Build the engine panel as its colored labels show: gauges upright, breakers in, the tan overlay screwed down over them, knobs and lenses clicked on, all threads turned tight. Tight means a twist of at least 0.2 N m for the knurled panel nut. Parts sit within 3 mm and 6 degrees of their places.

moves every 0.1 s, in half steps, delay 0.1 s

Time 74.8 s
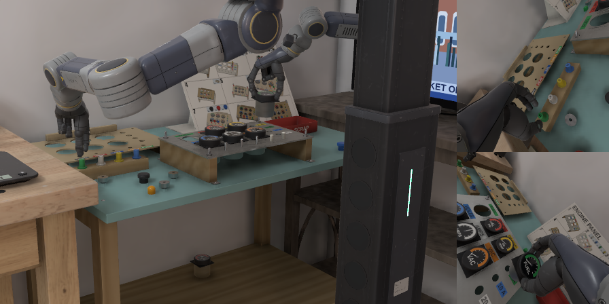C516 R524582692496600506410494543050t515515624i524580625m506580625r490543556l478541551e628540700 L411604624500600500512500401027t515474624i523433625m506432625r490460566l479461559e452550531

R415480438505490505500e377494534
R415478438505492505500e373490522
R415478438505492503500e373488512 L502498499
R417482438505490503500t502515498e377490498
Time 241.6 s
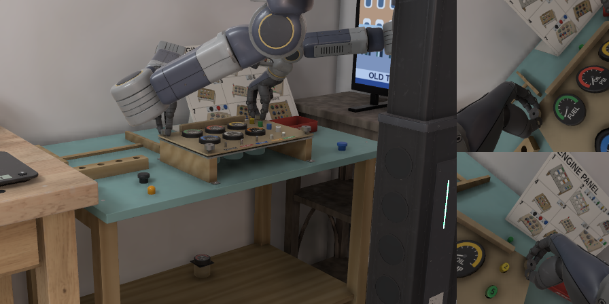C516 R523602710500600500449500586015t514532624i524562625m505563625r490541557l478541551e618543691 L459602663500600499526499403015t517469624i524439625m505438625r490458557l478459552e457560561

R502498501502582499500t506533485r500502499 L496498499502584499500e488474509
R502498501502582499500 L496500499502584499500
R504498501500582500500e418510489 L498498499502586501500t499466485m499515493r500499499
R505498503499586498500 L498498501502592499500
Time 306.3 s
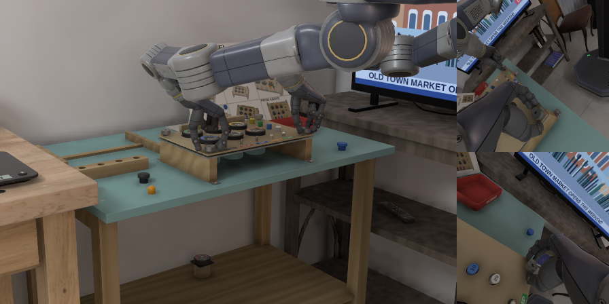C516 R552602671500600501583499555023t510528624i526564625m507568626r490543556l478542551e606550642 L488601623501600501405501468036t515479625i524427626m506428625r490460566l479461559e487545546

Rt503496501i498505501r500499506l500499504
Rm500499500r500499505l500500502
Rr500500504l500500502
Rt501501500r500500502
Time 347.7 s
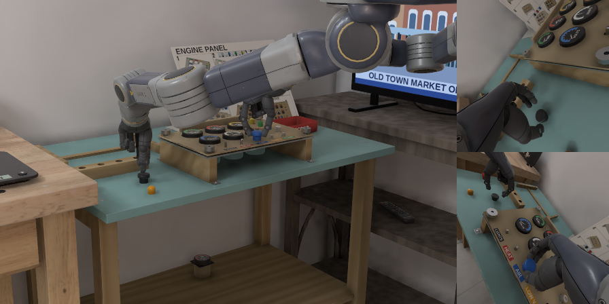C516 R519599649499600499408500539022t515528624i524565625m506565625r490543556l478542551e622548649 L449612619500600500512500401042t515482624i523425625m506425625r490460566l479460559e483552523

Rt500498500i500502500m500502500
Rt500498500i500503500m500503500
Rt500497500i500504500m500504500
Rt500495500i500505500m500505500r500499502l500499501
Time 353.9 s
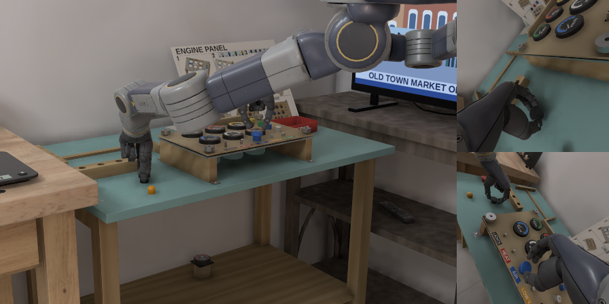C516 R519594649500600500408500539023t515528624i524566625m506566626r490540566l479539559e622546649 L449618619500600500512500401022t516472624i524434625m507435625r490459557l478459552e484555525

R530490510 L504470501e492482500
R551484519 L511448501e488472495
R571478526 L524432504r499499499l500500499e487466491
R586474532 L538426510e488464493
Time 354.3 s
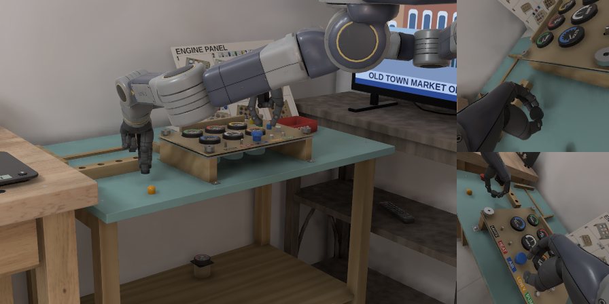C516 R526592652500600500408500539023t515528624i524566625m506566626r490540566l479539559e628546650 L450610620500600500512500401022t516472624i524434625m507435625r490458556l478458551e483551523

R593472537 L556432516e489466497
R596472538e586490497 L572440522e492468502
R596472538e587488491 L585450524e493470512
R595472536e583490485 L593458528e497472518
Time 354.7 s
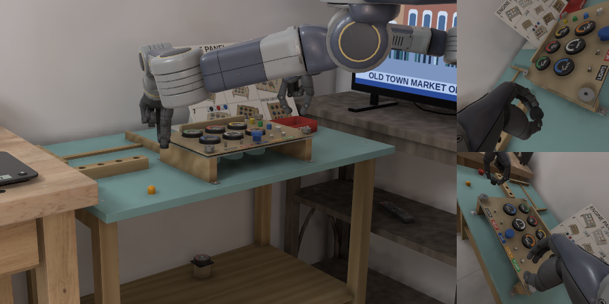C516 R547586661499600500408499539023t515528624i524566625m506566626r490540566l479539559e647544651 L464596624499600500512500401022t516472624i524434625m507435625r490458556l478458551e480543521

R595472536 L597464529e498478523
R596472538 L597470529e500478529
R596474538 L597478527e502482539
R590480533 L587492524e505488542
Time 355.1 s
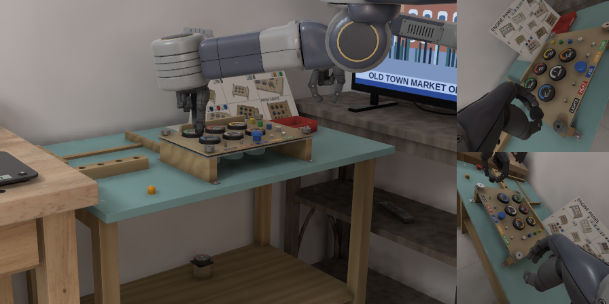C516 R565580668499600500408499539023t515528624i524566625m506566626r490540566l479539559e666542646 L482590630499600500512500401022t516472624i524434625m507435625r490458556l478458551e480538526

R581490530 L570512520
R562504522 L545524513
R537516513 L522532504
R516516506 L508526500
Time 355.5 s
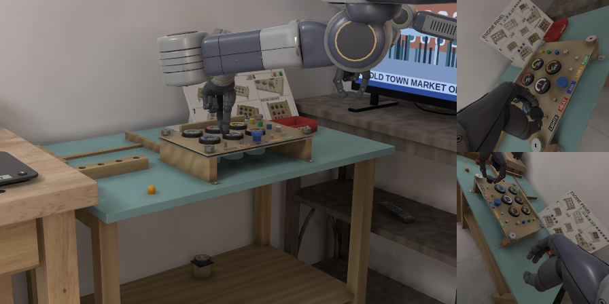C516 R583579675499600500408499539023t515527624i524566625m506566626r490540566l479539559e679544639 L498591635499600499512499401022t516472624i524434625m507435625r490458556l478458551e481537532

L501512498
R501500498
hold
hold
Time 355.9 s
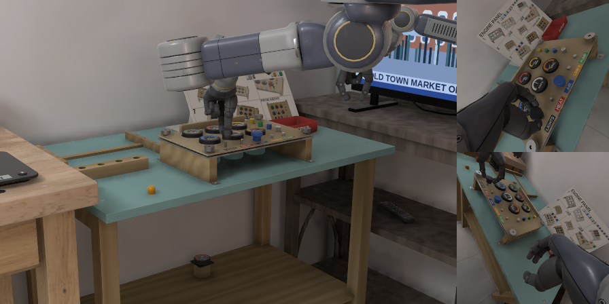C516 R585581676500600500408500539023t515527624i524566625m506566626r490540566l479539559e680545637 L499595635500600499512499401022t516472624i524434625m507435625r490458556l478458551e481539533

L499500498
R499500498 L499500498
hold
R499500496
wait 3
L499498496
L498498492501500498500
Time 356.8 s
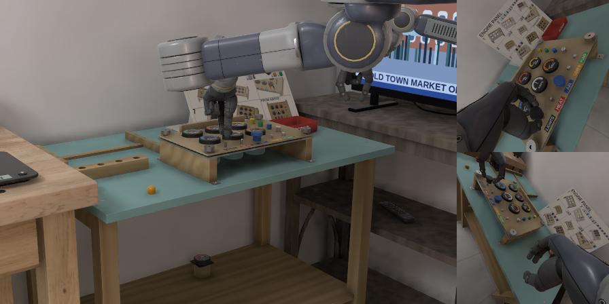C516 R585581676500600500408500539023t515527624i524566625m506566626r490540566l479539559e680545637 L499595635500600499512499401022t516472624i524434625m507435625r490458556l478458551e481539533

L498502492501500496500
L499506496
L499508498
L499508498
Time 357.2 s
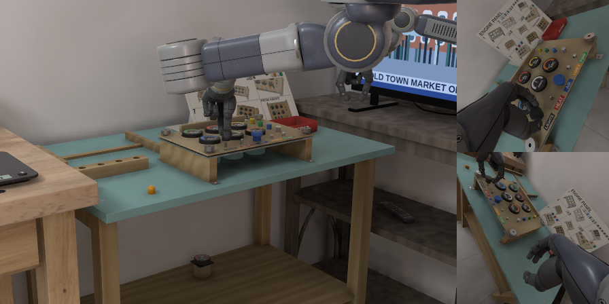C516 R585581676500600500408500539023t515527624i524566625m506566626r490540566l479539559e680545637 L498596634502600500512500401022t516472624i524434625m507435625r490458556l478458551e481540532

L499508498
L501508498
L501508498
L501508498
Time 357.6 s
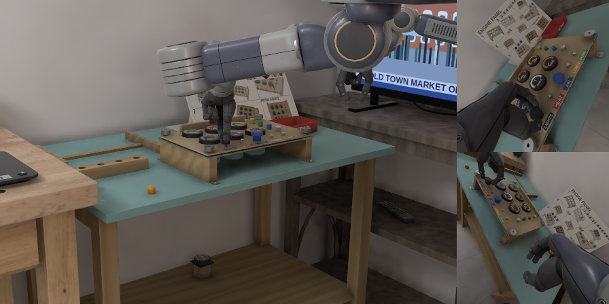C516 R585581676500600500408500539023t515527624i524566625m506566626r490540566l479539559e680545637 L498598634501600500512499401022t516472624i524434625m507435625r490458556l478458551e481542532

L501506498
hold
hold
Lt500493499i499504499m500504499
Lt500501500i500501500m500501500
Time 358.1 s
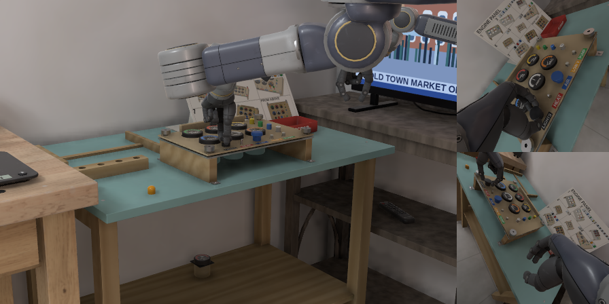C516 R585581676500600500408500539023t515527624i524566625m506566626r490540566l479539559e680545637 L498599634502600500512500401022t516472624i524434625m507435625r490458556l478458551e482543532

Lt500501500i500498500m500498500
Lt500502500i500497500m500497500
Lt500503500i500496500m500496500
Lt500505500i500496500m500494500r500501502l500501501
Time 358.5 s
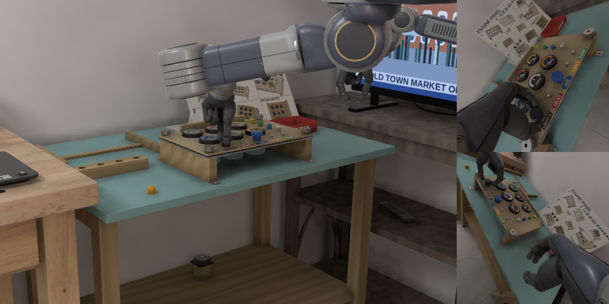C516 R585581676500600500408500539023t515527624i524566625m506566626r490540566l479539559e680545637 L498599634502600500512499401027t515474624i524432625m507433625r490458556l478458551e482543532

Lt500504500m500496500r500502506l501503503
Lr500501505l500501504
Ll501501503
Lr500500502l501501505
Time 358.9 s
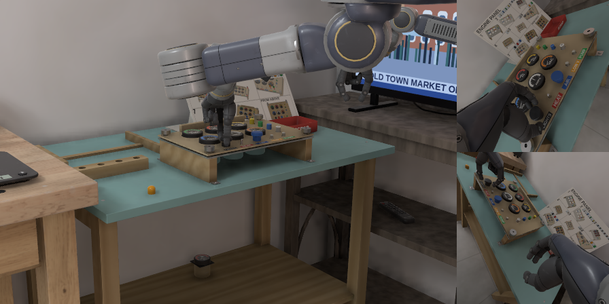C516 R585581676500600500408500539023t515527624i524566625m506566626r490540566l479539559e680545637 L498599634502600500512499401035t515478624i524428625m507428625r490459561l478460554e482543532

L499494498r500500502
L501486498r500500502l500500504
L502480499501500502500r500500502l500500502e497484505
L502480499r500500502
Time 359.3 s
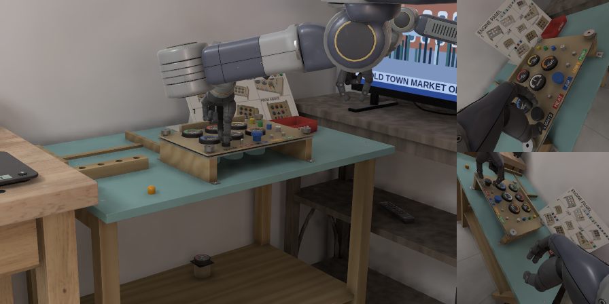C516 R585581676500600500408500539023t515527624i524566625m506566626r490540566l479539559e680545637 L498598634501600500512500401035t515478624i524428625m507428625r490459563l479461558e482542532

L501484498r500500502
L501492498
hold
Lt500496500i500504500m500504500
Lt500489500i500511500m500511500
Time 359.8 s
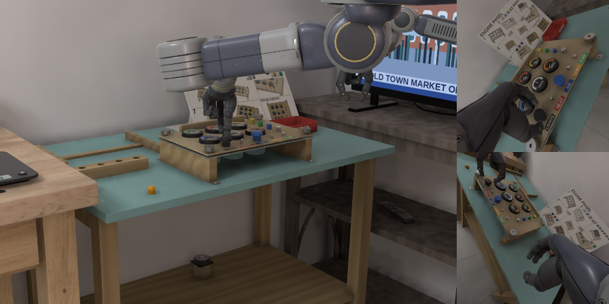C516 R585581676500600500408500539023t515527624i524566625m506566626r490540566l479539559e680546637 L499595634501600500512500401035t515478624i524428625m507428625r490459565l478461559e481540532

Lt500492499i499504500m500504499
Lt500499500i499502500m500502500
Lt500497500i500503500m500504500
Lt500498501m500504501
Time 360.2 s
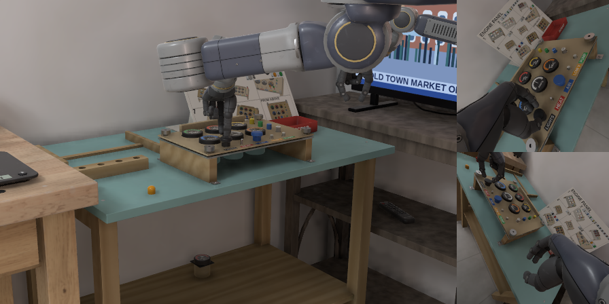C516 R585581676500600500408500539023t515527624i524566625m506566626r490540566l479539559e680546637 L499595634501600500512500401021t515470624i524435625m507434625r490459565l478461559e481540532

Li500504500m500504500
Lt500494499i499504499m499504499
Lt501483494i498509497m499509496r500500498l501499498
L499504498t500499500i500499500m500499500r500500501l501500500
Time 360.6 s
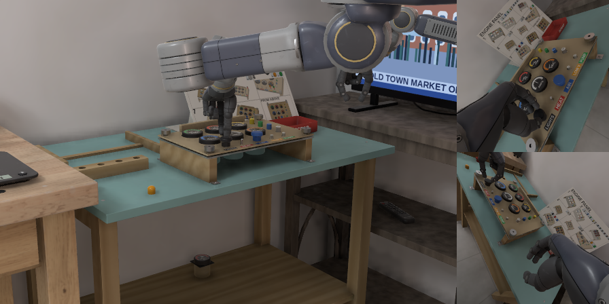C516 R585581676500600500408500539023t515527624i524566625m506566626r490540566l479539559e680546637 L499595634501600500512500401015t515469625i524439625m507439626r490459565l478461559e481540532

L499508498i501497501m500497501
L501510498t499509503l500500501
L501512498m500498501
L501516498t500503501
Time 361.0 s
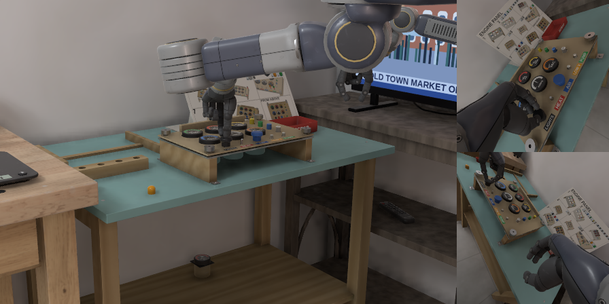C516 R585581676500600500408500539023t515527624i524566625m506566626r490540566l479539559e680546637 L499596634501600500512500401010t515465624i524440625m506440624r490459566l479461559e481540532

L501518496
L501524496498500501500t500503500m501497502
L501528496m501496502
Lm501495503
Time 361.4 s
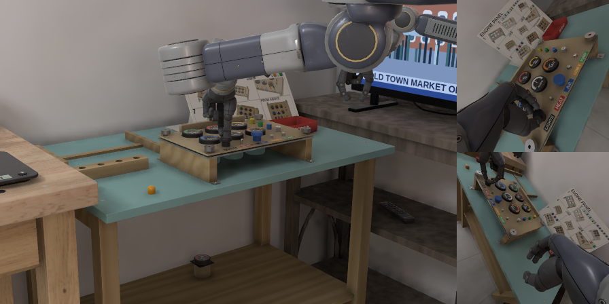C516 R585581676500600500408499539023t515527624i524566625m506566626r490540566l479539559e680546637 L499596635500600501512501401011t515467624i524439625m506442623r490459566l479461560e481541532

hold
Lt500496499i499503499m500498502r500500499l500500499
L502524493t501493499i499504499m500499501r500500497l500500498
L502522493t501492499i499504499m500500501l501500497
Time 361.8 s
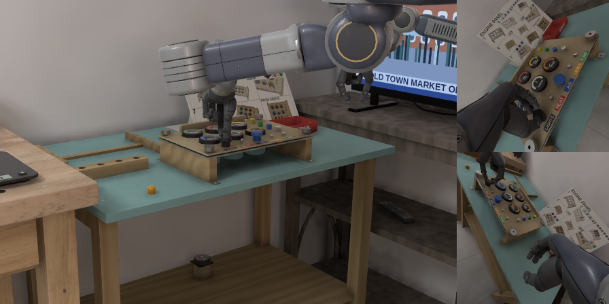C516 R585581676500600500408500539023t515527624i524566625m506566626r490540566l479539559e680546637 L498597635500600501512501401012t515467623i524440625m506442623r490459566l479461559e481541532

L500510494t501491498i500503499m500501500r500500497
L500494494
L497476490t501496499i500501499m500500501e495484491
L491460484t500503501i500498500m500495502r500500502l500500502e492472488
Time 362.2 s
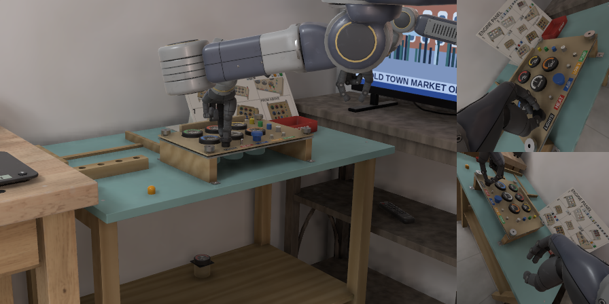C516 R585581676500600500408500539023t515527624i524566625m506566626r490540566l479539559e680546637 L499596634500600499512499401008t515464623i524440625m506442623r490459563l479461557e481541532

L481460462502502499500t499511502i500493501m500493502l500500503
L467468441502504499500t499510502i500493501r500500502l500500502
L453480426500504500500r500500502l500500502
L447488419498506501500l500500501e497498422
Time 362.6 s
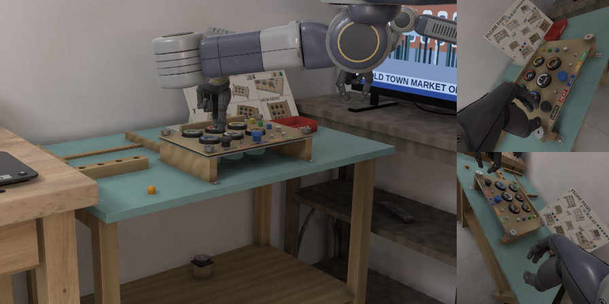C516 R585581676500600500408500539023t515527624i524566625m506566626r490540566l479539559e680546637 L494589627500600500511500401018t515469624i524436625m506436625r490459565l479461559e479537523

L448494417500506500500e503502414
L448496415500506500500e509506419
L448496415499508498500e514510422
L448496417499508498500e518512429
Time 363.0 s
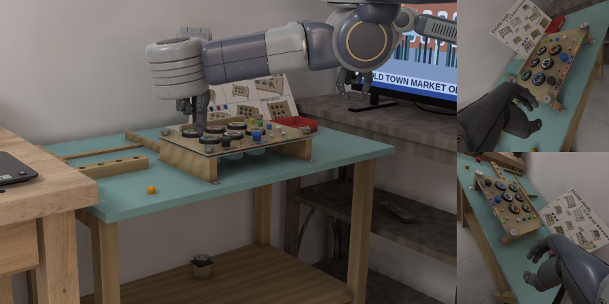C516 R585581676500600500408500539023t515527624i524566625m506566626r490540566l479539559e680545637 L484587611500600500507500400022t515471625i523435625m506435625r490460566l479461560e480538504

L448498417500506500500e521512434
L448498415498506501500e523512440
L448496415498506501500e523510448
L448496417500506500500e524508452
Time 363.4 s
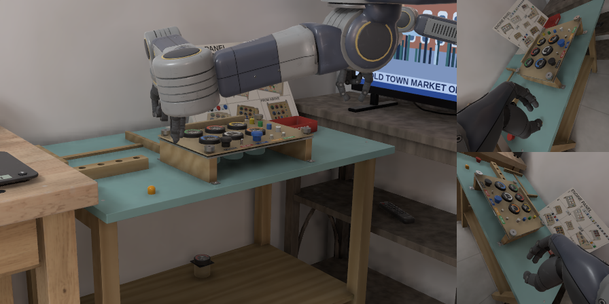C516 R585581676500600500408500539023t515527624i524566625m506566626r490540566l479539559e680545637 L472587592500600500502500400022t515472625i523435625m506435625r490460566l479461560e485540488

L448500417500508500500e524510458
L449504419500506500500e522510465
L455510427500504500500e518510474
L463516442500504500500e514512484
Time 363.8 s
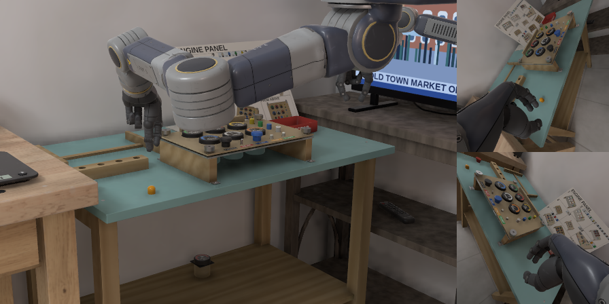C516 R585581676500600500408500539023t515527624i524566625m506566626r490540566l479539559e680546637 L458587572500600500496500400022t515472625i523435625m506435625r490460566l479461560e490543478

L477522461
L488524478498502501500
L497516490
hold
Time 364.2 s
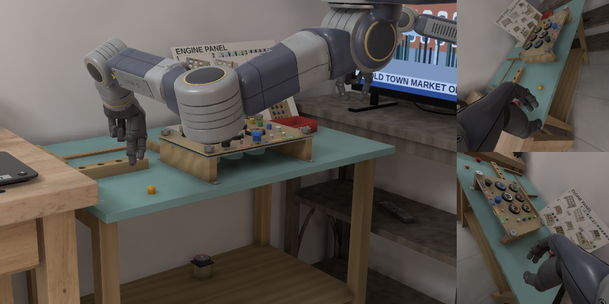C516 R585581676500600500408500539023t515527624i524566625m506566626r490540566l479539559e680545637 L452591562501600500494500400022t515472625i523435625m506435625r490460566l479461560e493546475

L502498499
hold
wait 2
L500498500
hold
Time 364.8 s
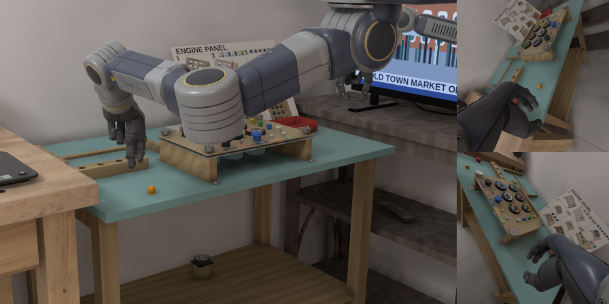C516 R585581676500600500408500539023t515527624i524566625m506566626r490540566l479539559e680545637 L452592562500600500494500400022t515472625i523435625m506435625r490460566l479461560e493546475

hold
hold
B503500500
B511500500
B522500500
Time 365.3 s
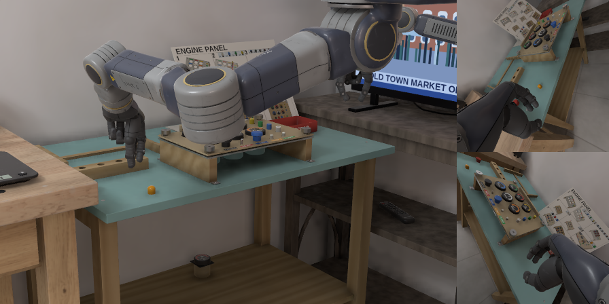C516 R585581676500600500408500539023t515527624i524566625m506566626r490540566l479539559e680545638 L452592562500600500494500400022t515472625i523435625m506435625r490460566l479461560e493546475

B533501500
B542501501
B548501501
B551501501
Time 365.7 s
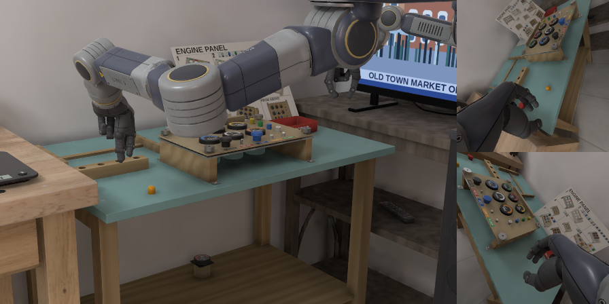C516 R576581686500600500408499539023t515527624i524566625m506566626r490540566l479539559e671545648 L444592573500600500494500400022t515472625i523435625m506435625r490460566l479461560e485546486

B552501500
B550501500
B546501501
B539501501
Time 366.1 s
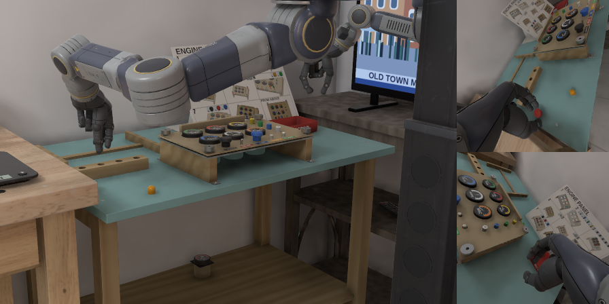C516 R563581703500600500408500539023t515527624i524566625m506566626r490540566l479539559e657545667 L431592589500600500494500400022t515472625i523435625m506435625r490460566l479461560e471546504

B530500501
B519500500
B508500500
hold
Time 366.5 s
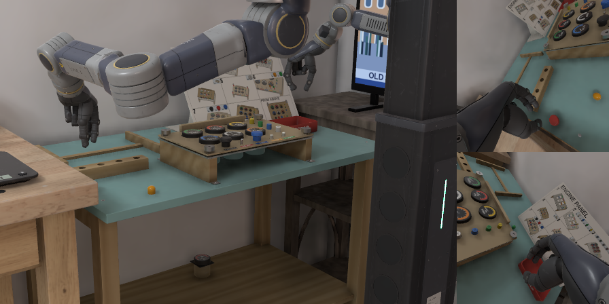C516 R552581716500600500408500539023t515528624i524566625m506566626r490540566l479539559e648545678 L420592602501600500494500400022t515472625i523435625m506435625r490460566l479461560e462546514

hold
hold
hold
hold
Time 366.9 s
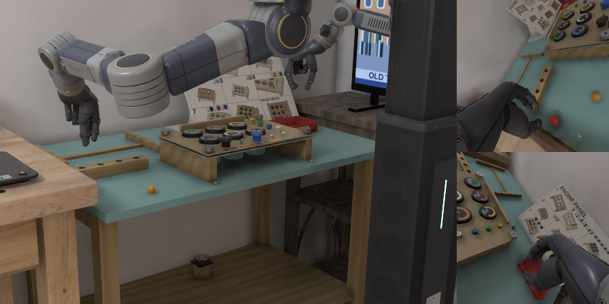C516 R553580715500600500408499539023t515527624i524566625m506566626r490540566l479539559e648545678 L421591601500600500494500400022t515472625i523435625m506435625r490460566l479461560e462546515

R500500500
hold
hold
hold
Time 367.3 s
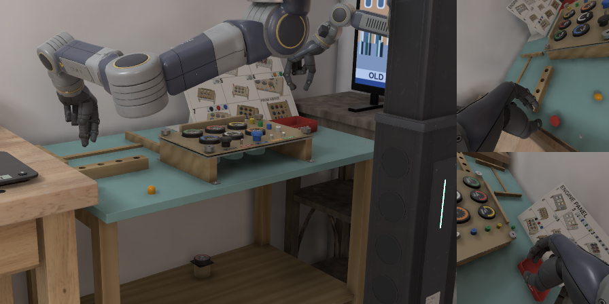C516 R553581716500600500408500539023t515527624i524566625m506566626r490540566l479539559e648545678 L420592602500600500494500400022t515472625i523435625m506435625r490460566l479461560e462546515

R485508504t500497500i500504500m500504500 L502514499t500503500i500497500m500497500
R465518510500498500500t500496500 L502530499t500510500i500490500m500490500
R446526515500496500500 L504548499
R433532520500494500500 L503558497
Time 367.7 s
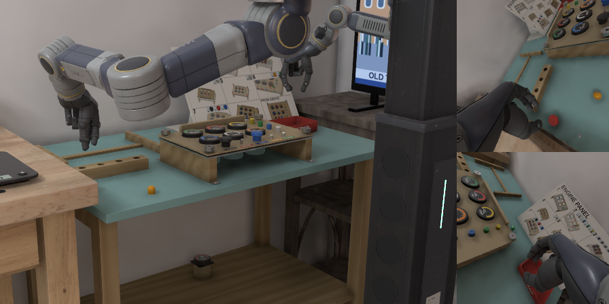C516 R550582717500600500408500539026t515526624i524567625m506567626r490540566l479539559e645546680 L421594602500600500494500400025t515473625i523433625m506433625r490460566l479461560e463548515

R423538521500494500500 L503558497e507524504
R417542523500494500500 L504552499
R415542521502492501500e418508525 L503542497
R414542518502492501500e414506519 L504528499
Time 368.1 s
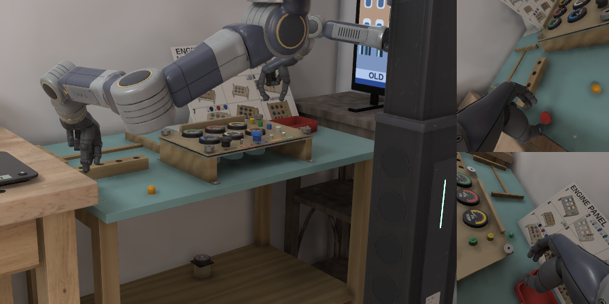C516 R532591722501600499406501534031t515524624i524569625m507570626r490540566l479539559e629549687 L421608602500600500494500400041t514481625i523425625m506425625r490460566l479461560e464554516

R414542511501492502500e412508514 L504512499
R416542502501492502500 L504504499
R428536489502494501500
R444528476502494501500
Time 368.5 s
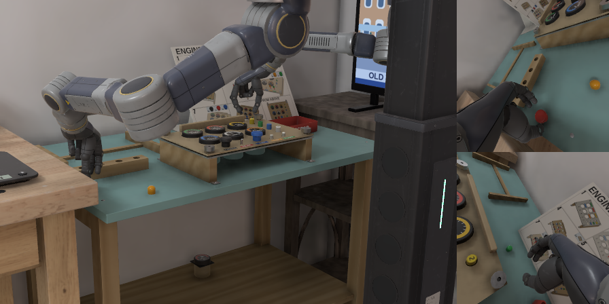C516 R512601725500600499404500528031t515524624i524569625m506570626r490540566l479539559e610550690 L421612602500600500494500400042t514481625i523425625m506425625r490460566l479461560e465556516

R456528467
R464532460500496500500
R477534471e478510494
R490530486501498502500e488508495
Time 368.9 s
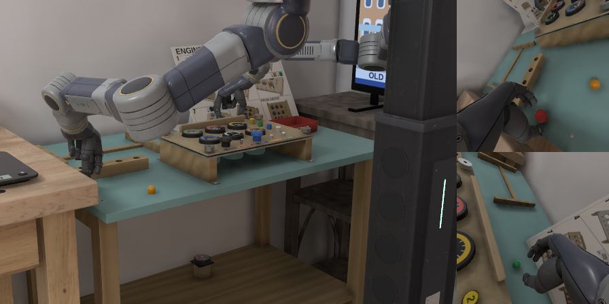C516 R502608719500600500403500524031t515524624i524569625m506570626r490540566l479539559e600554689 L421612602500600500494500400042t514481625i523425625m506425625r490460566l479461560e465556516

R498518494 L502498499
hold
R504498499500500500500
hold
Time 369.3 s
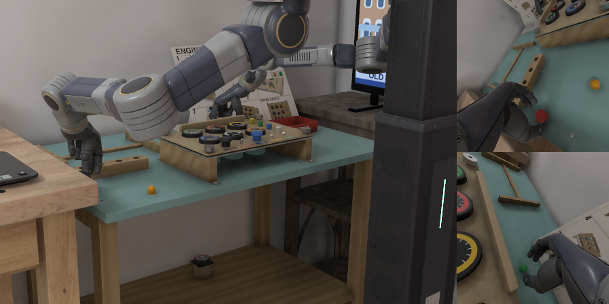C516 R499613716500600500403500523031t515524624i524569625m506570626r490540566l479539559e599555688 L421612602500600500494500400042t514481625i523425625m506425625r490460566l479461560e465556516

Lt501498500i500503500m500502500
R502498499 L502506499t501494499i500502500l500500499
L502514499t500498500i500502500l501500500
L502518499
L502518499
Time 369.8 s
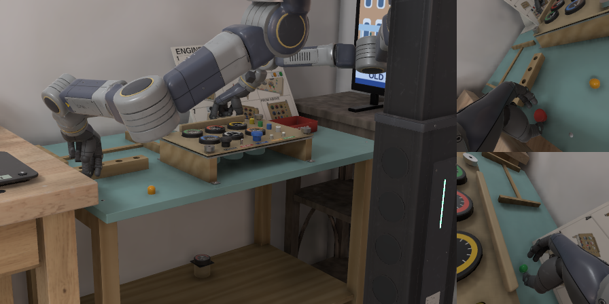C516 R499613716500600500403500523031t515524624i524569625m506570626r490540566l479539559e599555688 L421614601501600500494500400036t515478624i523427625m506427625r490460566l479461559e466557517

L502516501
L502514501t500496500i500504500m500504500
L502508499t500488500i500512500m500512500
Lt500488500m500512500
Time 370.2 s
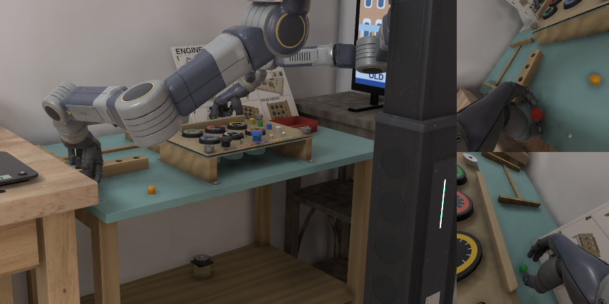C516 R499613716500600500403500523031t515524624i524569625m506570626r490540566l479539559e599555688 L421617602500600500494500400037t515479625i523427625m506427625r490460566l479461560e466559518

L502500499t500491500i500509500m500509500
Lt501494498i500500499m500500499r500500499l500500499
Lt502488496i499502498m500502497r500500497l500500498
Lt502484495i499504498m500504497l500500497
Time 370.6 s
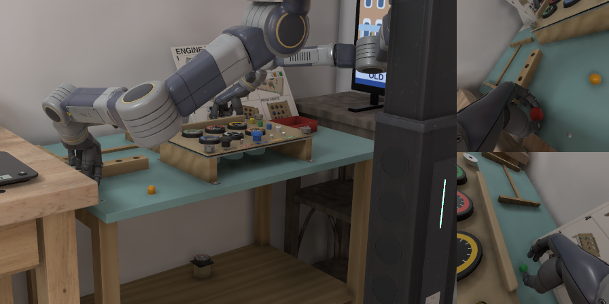C516 R500613716500600500403500523031t515524624i524569625m507570626r490540566l479539559e599555688 L421618602500600500494500400023t514474626i524435626m506435626r490460566l479461559e466559518

Lt501487496i499506498m499506497r500500497
L504498499t501486496i499509498m499508497r500500497l501500497
L504496499r500500497
L506482500r500500497l501499498
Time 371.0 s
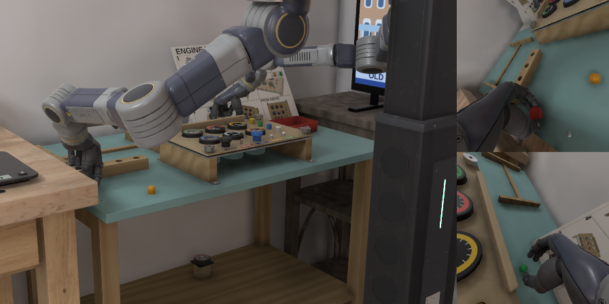C516 R499613716500600500403500523031t515524624i524569625m506570626r490540566l479539559e599555688 L421618602500600500494500400022t515471624i524434625m506434625r490460562l479461556e466559518

L512464505r500500497l500500498
L533454514e496478487
L554450523m500507498r500499497l500500498e498476484
L573452532e500480485
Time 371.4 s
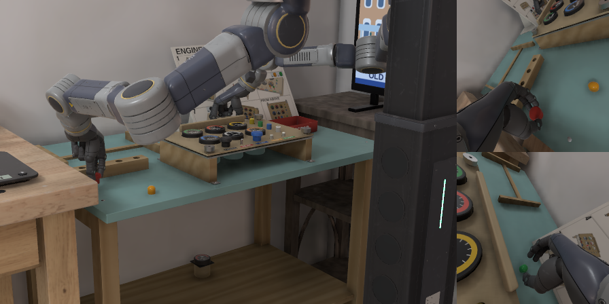C516 R499613716500600500403500523031t515524624i524569625m506570626r490540566l479539559e599555688 L424612603500600500494500400022t515471624i524434625m506434625r490460559l479461553e466556516

L585458537e498484492
L587462538r500499499l500499499e495486497
L587466538e490486503
L588466540e484486511
